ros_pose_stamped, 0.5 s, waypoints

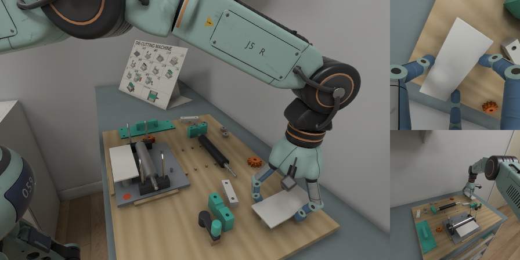R 615 -304 901, 0 0 -100, -7 100 0, 77, tips 0 -44 148, 41 25 147, -41 25 146. Base. Camera 308 -504 1237, 37 79 -49, 91 -41 3
pose: {position: {x: 0.6149, y: -0.3039, z: 0.9009}, orientation: {x: 0.033, y: -0.999, z: 0.000, w: 0.001}}
gripper: {position: 0.0767}
thumb: {thumb_x: 0.0000, thumb_y: -0.0435, thumb_z: 0.1480}
index: {index_x: 0.0408, index_y: 0.0249, index_z: 0.1467}
middle: {middle_x: -0.0409, middle_y: 0.0249, middle_z: 0.1465}
base: {forward: 0.0000, left: 0.0000, turn_left: 0.000}

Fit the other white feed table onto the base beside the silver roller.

pose: {position: {x: 0.6122, y: -0.2998, z: 0.9110}, orientation: {x: 0.020, y: -1.000, z: 0.002, w: -0.003}}
gripper: {position: 0.0611}
thumb: {thumb_x: 0.0000, thumb_y: -0.0384, thumb_z: 0.1476}
index: {index_x: 0.0381, index_y: 0.0181, index_z: 0.1456}
middle: {middle_x: -0.0379, middle_y: 0.0174, middle_z: 0.1463}
base: {forward: -0.0002, left: -0.0002, turn_left: 0.000}
